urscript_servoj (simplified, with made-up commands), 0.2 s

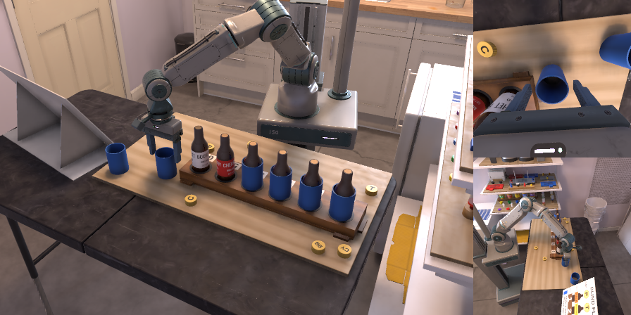R joints 10 44 -43 87 32 62 -43, 517 -342 84, 1 0 -100, -29 -96 0, 80. Torso joints 547. Base. Camera 1541 107 851, -79 -18 -58, -21 98 -1
servoj([0.1663, 0.7622, -0.7466, 1.5186, 0.5665, 1.0797, -0.7507])
rq_move(70)
set_torso([0.547])
set_base([0.000, 0.000, 0.0000])

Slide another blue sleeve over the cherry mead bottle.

rq_move(162)
